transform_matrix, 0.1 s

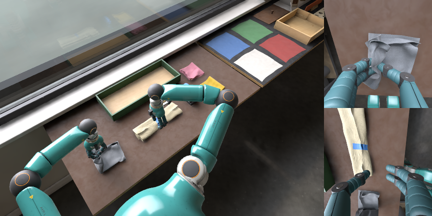R 433 -327 161, 0 1 -100, -100 -1 0, 36, tips 0 -27 146, 12 26 147, -12 26 147. L 512 -3 86, 0 8 -100, -11 -99 -8, 0, tips 0 6 143, 12 -8 145, -12 -9 146. Base. Camera -88 33 1119, 48 -36 -80, -62 -78 -2
right matrix: 0.005 -1.000 0.000 0.433 -1.000 -0.005 0.006 -0.327 -0.006 0.000 -1.000 0.161; gripper: 0.036; thumb: 0.000 -0.027 0.146; index: 0.012 0.026 0.147; middle: -0.012 0.026 0.147
left matrix: 0.994 -0.110 -0.004 0.512 -0.110 -0.991 0.080 -0.003 -0.012 -0.079 -0.997 0.086; gripper: 0.000; thumb: 0.000 0.006 0.143; index: 0.012 -0.008 0.145; middle: -0.012 -0.009 0.146
base: 0.000 0.000 0.000

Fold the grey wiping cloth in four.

right matrix: 0.005 -1.000 0.000 0.433 -1.000 -0.005 0.007 -0.328 -0.007 0.000 -1.000 0.161
left matrix: 0.994 -0.110 -0.004 0.510 -0.109 -0.988 0.111 -0.021 -0.016 -0.110 -0.994 0.077; thumb: 0.000 -0.003 0.139; index: 0.012 0.000 0.142; middle: -0.012 -0.001 0.142
